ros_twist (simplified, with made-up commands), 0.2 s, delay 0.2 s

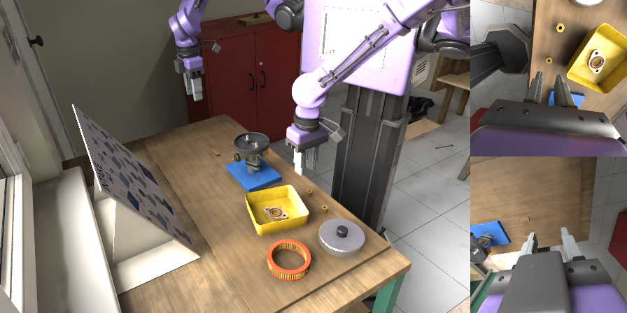R 418 -365 193, 0 0 -100, -27 -96 0, 50. L 407 63 95, 0 0 -100, 96 -26 0, 26. Base. Camera 1010 465 606, -56 -62 -55, -71 70 -6

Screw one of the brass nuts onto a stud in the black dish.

right_twist: {linear: {x: 0.000, y: 0.000, z: 0.000}, angular: {x: 0.00, y: 0.00, z: 0.00}}
right_gripper: {position: 0.050}
left_twist: {linear: {x: -0.002, y: 0.001, z: -0.033}, angular: {x: 0.00, y: 0.00, z: 0.00}}
left_gripper: {position: 0.026}
cmd_vel: {linear: {x: 0.000, y: 0.000}, angular: {z: 0.00}}
